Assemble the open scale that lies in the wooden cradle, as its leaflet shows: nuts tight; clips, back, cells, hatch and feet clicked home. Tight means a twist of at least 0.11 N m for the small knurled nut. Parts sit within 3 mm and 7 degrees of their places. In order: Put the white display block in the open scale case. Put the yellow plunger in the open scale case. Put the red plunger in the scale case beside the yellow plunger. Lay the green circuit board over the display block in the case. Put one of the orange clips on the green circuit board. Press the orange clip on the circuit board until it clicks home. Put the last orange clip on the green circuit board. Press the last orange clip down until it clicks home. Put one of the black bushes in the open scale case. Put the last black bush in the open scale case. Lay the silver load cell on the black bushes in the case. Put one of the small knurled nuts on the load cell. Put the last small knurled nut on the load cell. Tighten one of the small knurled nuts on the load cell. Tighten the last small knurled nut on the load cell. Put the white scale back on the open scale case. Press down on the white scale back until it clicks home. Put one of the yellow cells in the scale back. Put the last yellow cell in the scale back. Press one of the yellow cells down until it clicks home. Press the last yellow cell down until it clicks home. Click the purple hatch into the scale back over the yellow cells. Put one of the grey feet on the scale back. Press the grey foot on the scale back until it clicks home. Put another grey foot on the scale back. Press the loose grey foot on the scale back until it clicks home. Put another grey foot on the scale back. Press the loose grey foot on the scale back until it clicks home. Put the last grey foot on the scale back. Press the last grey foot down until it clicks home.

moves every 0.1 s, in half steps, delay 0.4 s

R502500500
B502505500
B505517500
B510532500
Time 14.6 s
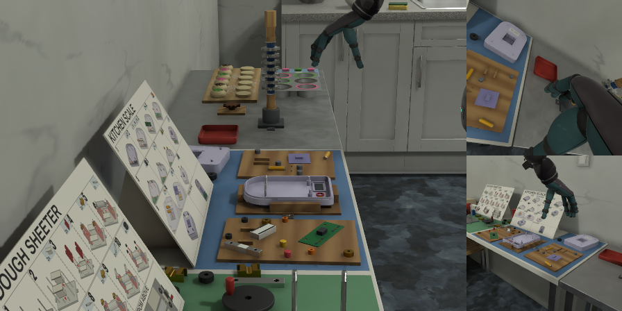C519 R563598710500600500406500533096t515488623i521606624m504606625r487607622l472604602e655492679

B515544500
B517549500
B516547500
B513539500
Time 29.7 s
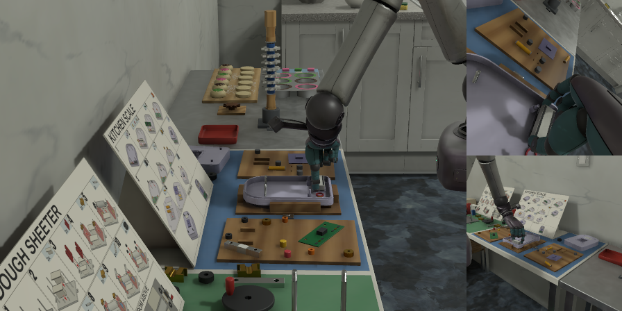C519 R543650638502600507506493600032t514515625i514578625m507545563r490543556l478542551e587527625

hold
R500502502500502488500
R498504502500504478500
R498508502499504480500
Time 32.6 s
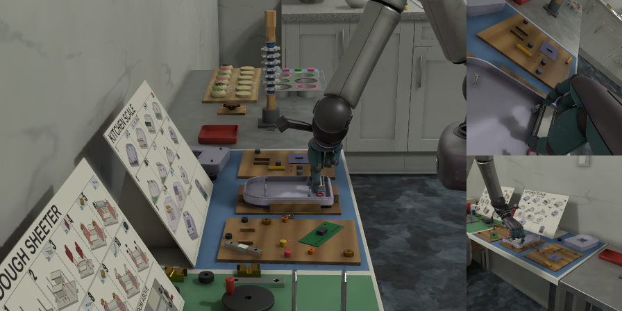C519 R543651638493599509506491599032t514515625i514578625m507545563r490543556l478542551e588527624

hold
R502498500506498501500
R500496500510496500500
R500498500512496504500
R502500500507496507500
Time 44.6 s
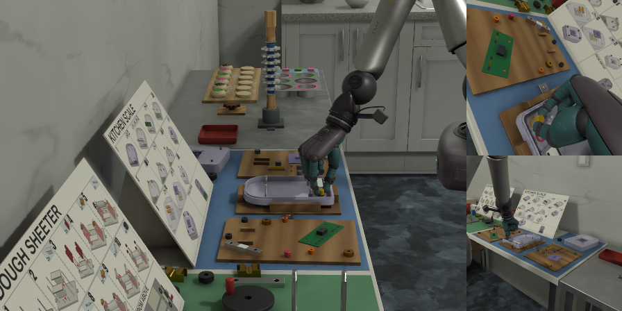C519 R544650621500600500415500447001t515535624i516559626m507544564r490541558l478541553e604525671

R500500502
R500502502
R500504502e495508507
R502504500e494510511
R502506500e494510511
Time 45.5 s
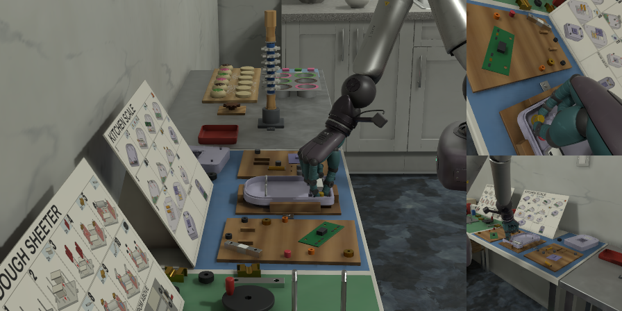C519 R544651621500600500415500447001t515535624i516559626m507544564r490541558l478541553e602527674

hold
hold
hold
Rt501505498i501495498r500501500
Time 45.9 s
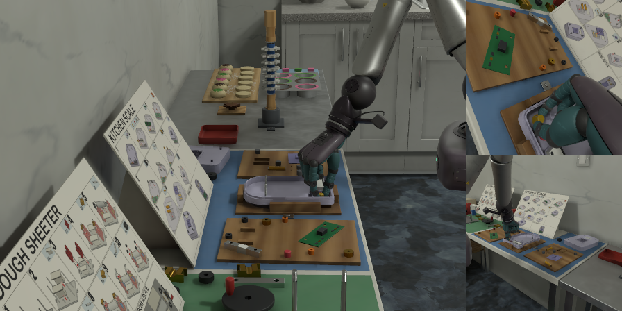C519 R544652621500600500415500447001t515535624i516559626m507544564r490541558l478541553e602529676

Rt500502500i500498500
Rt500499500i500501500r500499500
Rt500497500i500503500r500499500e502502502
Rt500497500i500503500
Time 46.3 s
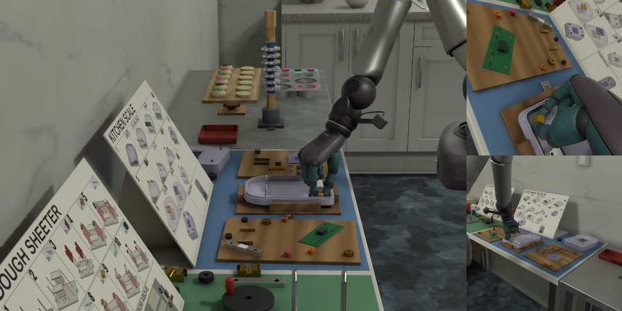C519 R544652621500600500415500447001t515535624i516559626m507544564r490541558l478541553e602529676

hold
Ri499502500
R502498500
hold
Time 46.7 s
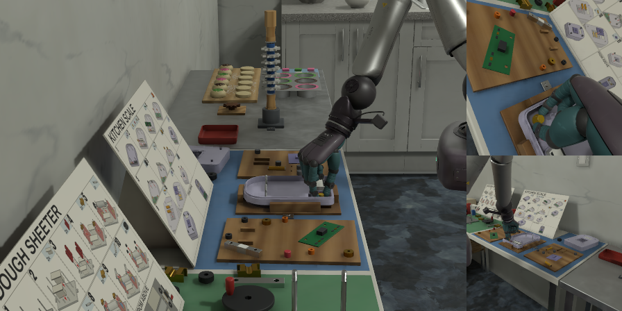C519 R544652621500600500415500447005t515533624i516561626m507544564r490541558l478541553e602529676

R502496500
R502494500t500499500m500498503r500500503l500499502e504496501
R504486501m500499507r500499504l500499504e511490494
R504478501e521482485
R504472501r500500502l500500503e526476478
R502472498m499500502r500500502e526476476
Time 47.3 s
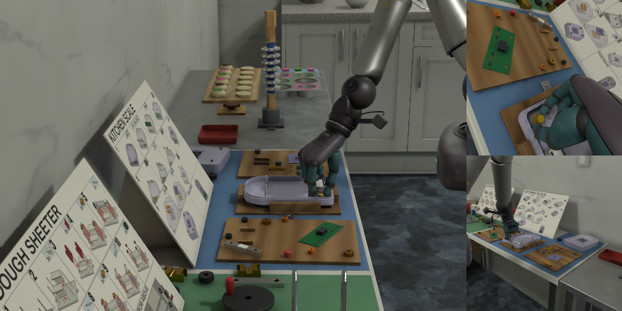C519 R544652621500600500415500447007t515532624i515563626m507544564r490541558l478541553e602529676

R500478500m499500502r500500502l500500502e517482480
Rm500500502r500500502e510490489
Rm500500502r500500502l501500501
Rm500501502r500500502l501499501
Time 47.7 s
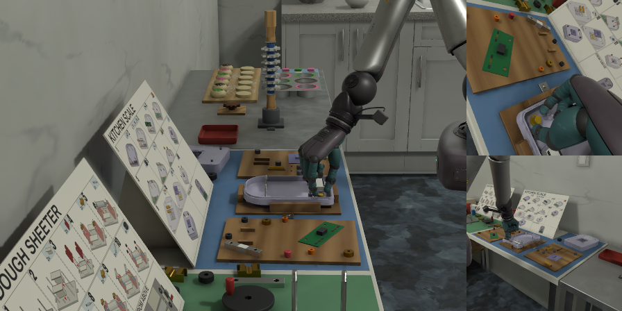C519 R545649621500600500415500447007t515531624i515564626m507543571r490540562l478540557e605526674

hold
hold
R504488501t500497500i500502500
R502478498
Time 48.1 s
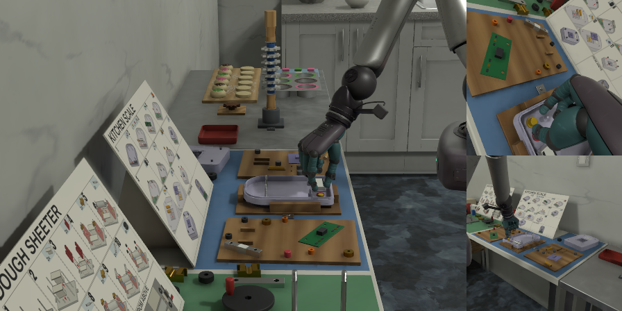C519 R544646621500600500415500447007t515531624i515564626m506543573r490540565l478540559e607524672

R498474486502504500500
R489476466502512500500
R480484438500522500500
R469488412500530500500
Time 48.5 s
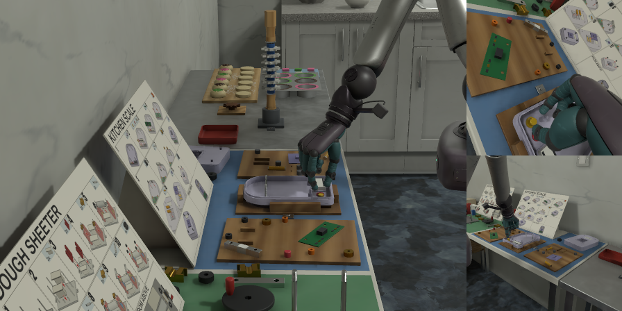C519 R544645621500600500415500447010t515529624i515565626m506544574r490540566l479539560e607524672

R461492390500536502500e451496399
R457494378500540502500e442506406
R457496374500544500500e432520420
R460498372500544500500e425530425
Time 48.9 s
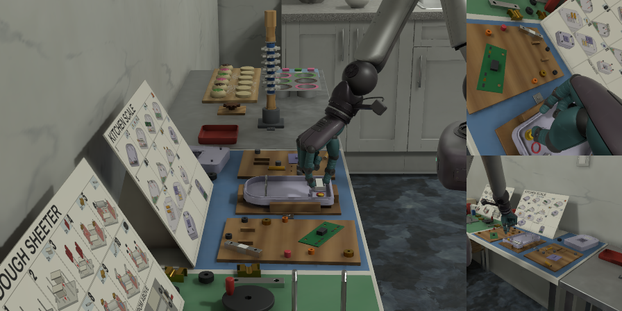C519 R542642614501600500411501454012t515528624i515565626m506544574r490540566l479539559e608520662

R460498372500544500500e422540429
R460500372500544500500
R460504372500544500500
R461512376500542500500
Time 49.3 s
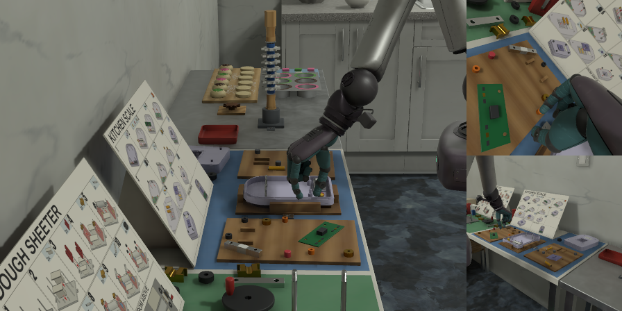C519 R534641594500600500403500475012t515528624i515565626m506544574r490540566l479539559e599520646

R468528394500536500500
R475542417500528502500
R486548449500518502500
R494542475
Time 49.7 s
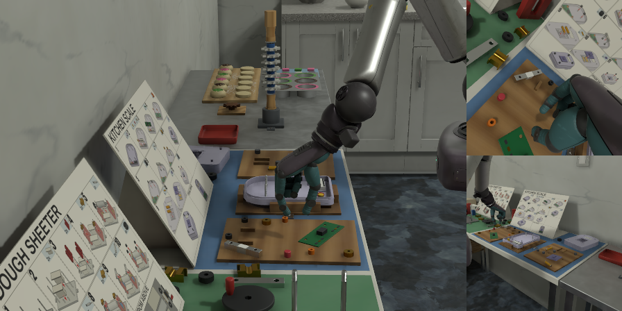C519 R526642573501600500400501501012t515528624i515565626m506544574r490540566l479539559e586527634

R499528492
hold
hold
hold
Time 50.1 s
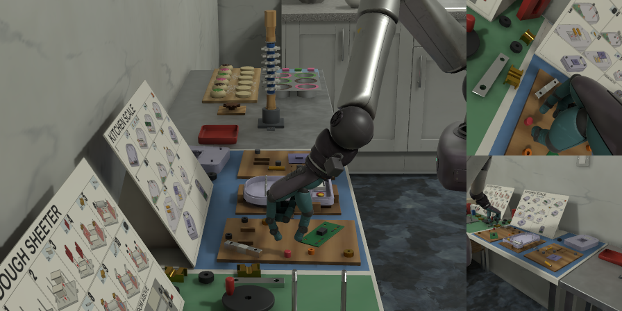C519 R522649559501600500401501516012t515528624i515565626m506544574r490540566l479539559e576538620

hold
R502510502
R502520502e486516496
R502522502
R502518502
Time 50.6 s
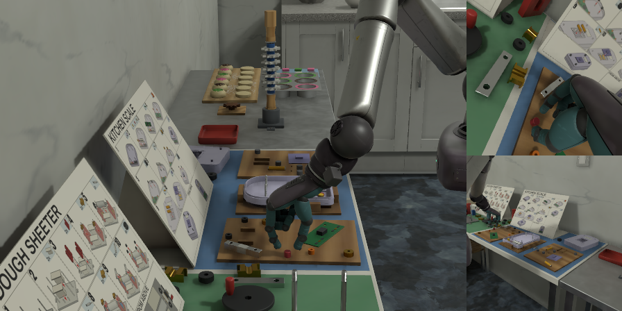C519 R522652559500600500401500517012t515528624i515565626m506544574r490540566l479539559e574540618

hold
R504504501
hold
hold
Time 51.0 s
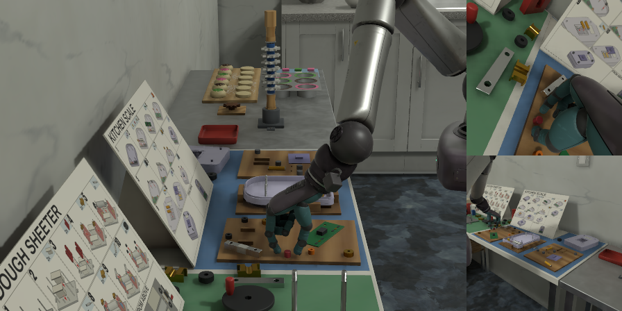C519 R522655559500600500401500517012t515528624i515565626m506544574r490540566l479539559e573542618

Rt500506500i500494500
hold
Rt500505500i501493500
Rt500505500i501492499
Rt500504500i501492499
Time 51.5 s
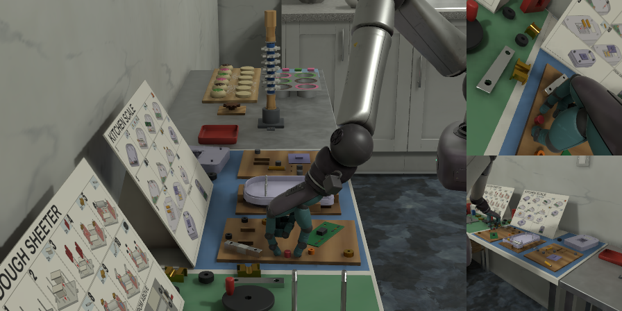C519 R522655559500600500401500517012t515528624i515565626m506544574r490540566l479539559e572542617

Rt500501500i501496499
Rt500505498i501493498m500500499r500500499l500500499
Rt501508497i502491497m500500497r500500497l501500497
hold
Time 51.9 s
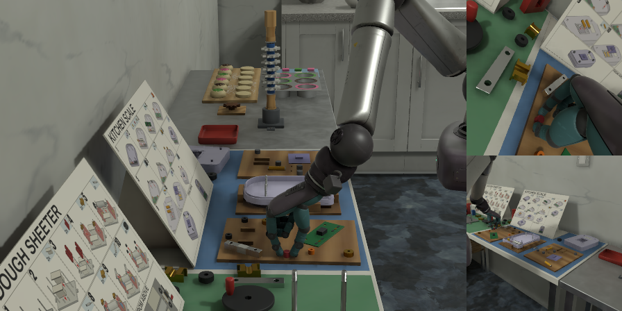C519 R522655559500600500401500517002t515534625i515560626m506544574r490540566l479539559e572542617

Rt501508498i502490497m500500497r500500497l501500497
Rm500500497r500500497
R504496501i501491497m500500497l500500498
R504488501m500500497r500500497l500500498
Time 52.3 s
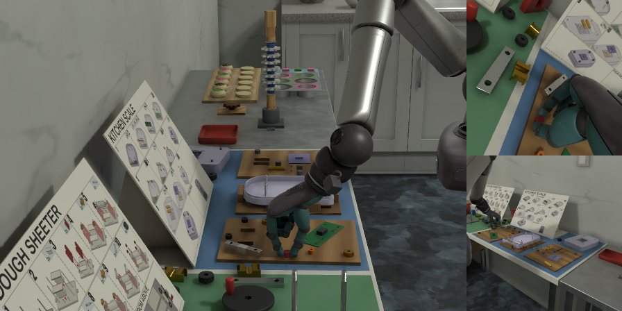C519 R522655559500600500401500517001t515535624i516558626m506544572r490540564l479539558e572542617

R504470503
R505450509500502500500m500500497r500501498l500501498
R510438528500508500500
R518436553500516500500
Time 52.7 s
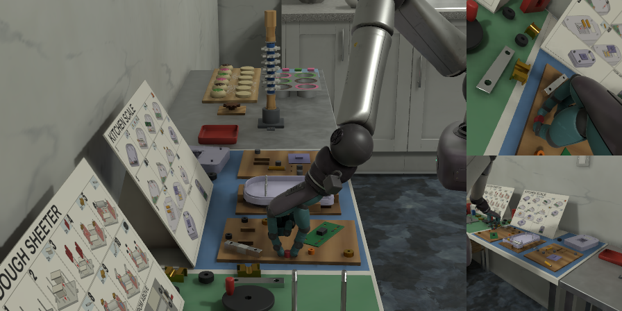C519 R522655559500600500401500517001t515535624i516558626m506544569r490540561l479539555e573542617

R529448584500524500500m500500498r500502499l500501499e545448546
R538462607500530500500e549450550
R543480624500534500500e549454548
R544490629500536500500e548458544
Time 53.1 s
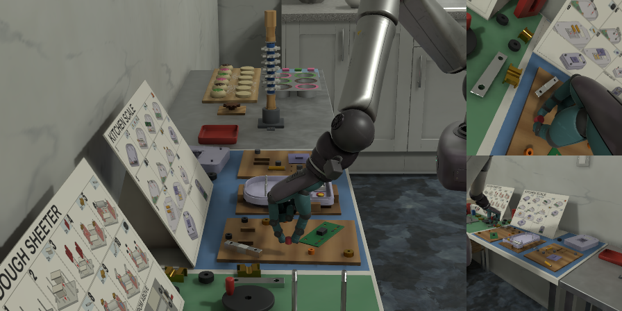C519 R523648561500600500402500519001t515535625i516558626m506544566r490540558l479540553e576538620

R546496631500538500500
R546498631500538500500
R546498633502538498500
R546500633502538498500
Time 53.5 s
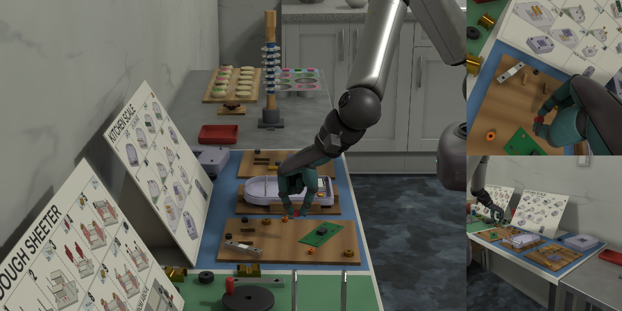C519 R528642579500600500407500536001t515535624i516558626m506544564r490542557l478541552e584529628

R546502633500538498500
R544508629500536500500e538480530
R541522614500532500500e518492525
R532534592500526500500e495504517
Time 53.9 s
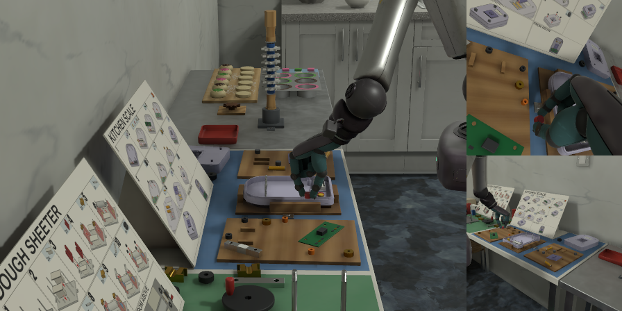C519 R536642601500600500417500555001t515535625i516558626m506544564r490542557l478541552e593523634

R523542560500518500500e476514508
R513540532
R506528513
hold
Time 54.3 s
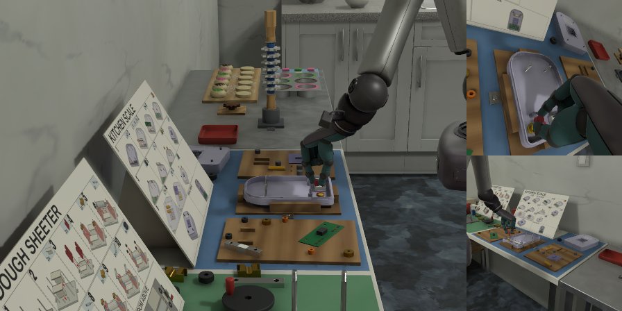C519 R543644621500600499429501571001t515535624i516558626m506544564r490542557l478541552e599519639

hold
Rt502508498i501492498
hold
hold
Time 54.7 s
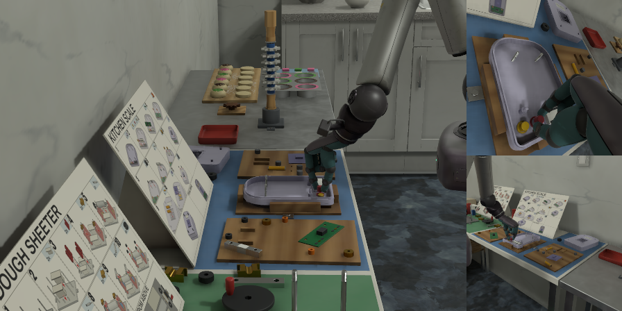C519 R544650627500600499434501575001t515535624i516558626m506544564r490542557l478541552e595521640

R504500501
R504502501502498500500
R504504501
R504506501
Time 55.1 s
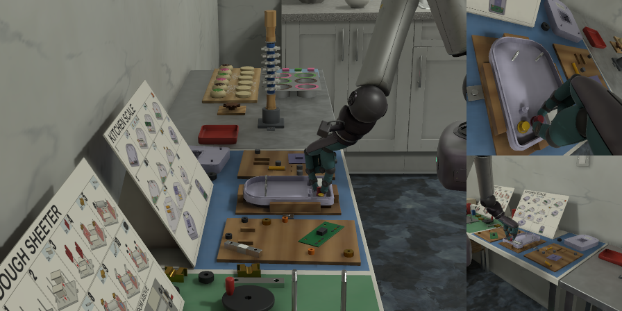C519 R544650627500600499434501575001t516535625i516558626m506544564r490542557l478541552e595522640

R504506503
R504506503
hold
hold
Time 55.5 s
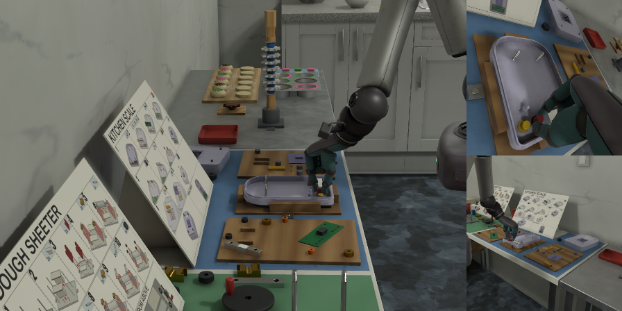C519 R545651627500600500433500574001t516535625i516558626m506544564r490542557l478541552e594522640

hold
hold
Rt501506498i501493498
Rt500502499i500498499
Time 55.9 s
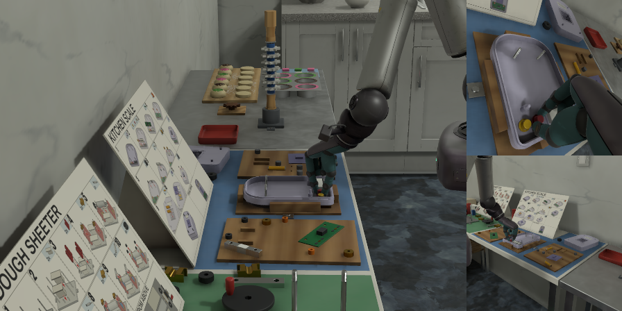C519 R545652627500600500433500574001t516535625i516558626m506544564r490542557l478541552e593522639

Rt500499500i500501500
Rt500497500i500503500
Rt500495500i499505500
Rt500495500i499506499m500499504r500499504l500499503
Rt499499500i499503499m500500504
Rm500500503
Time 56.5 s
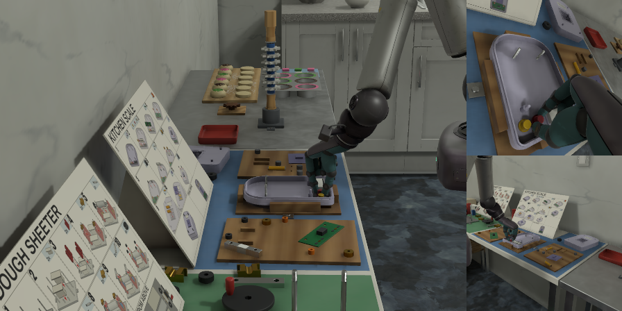C519 R545652627500600500433500574003t516534624i516559626m506544564r490542557l478541552e593523639

R502496502i500499500m500500502r500500502l501498503
Rm500500502l501498503
R502492500m500500502r499500502l501499503
R502476500m500500502r499500502
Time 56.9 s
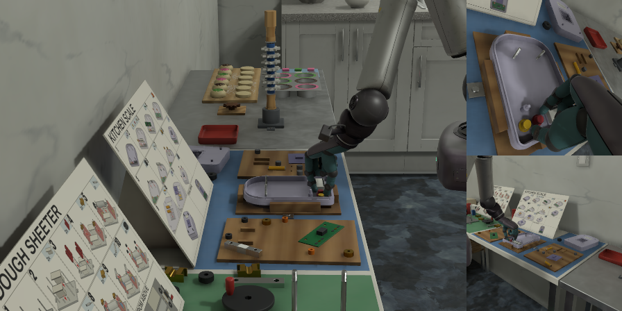C519 R545652627500600500433500574010t516529625i515564625m506544567r491541560l478540554e593523639

R502458500m500500502r500500502
R504446501m500500502r500500502l500501501
R504446501m500500502
R502462500m500500502r500499501
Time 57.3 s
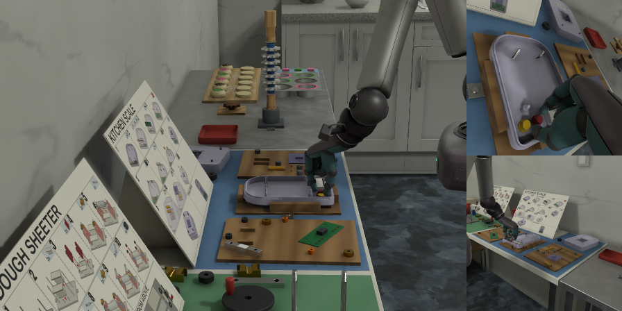C519 R545651627500600500433500574008t515530625i515564625m507544570r490541563l479538558e593522639

Rm500500502r500499501
R502492502
hold
hold
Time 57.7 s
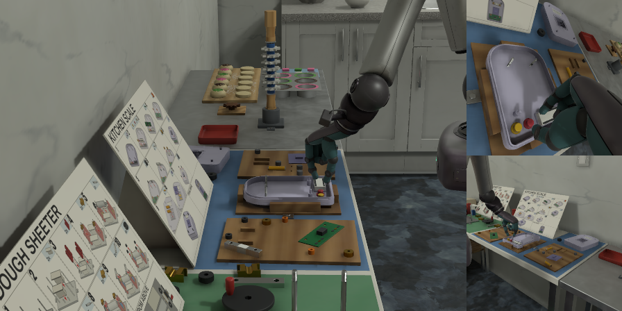C519 R545643627500600500433500574008t515530625i515564625m507543572r490541565l479539559e601518640

hold
Rt500499500i500502500
Rt500490502i499512502
Rt500475502i499527502
Rt500465499i500535498
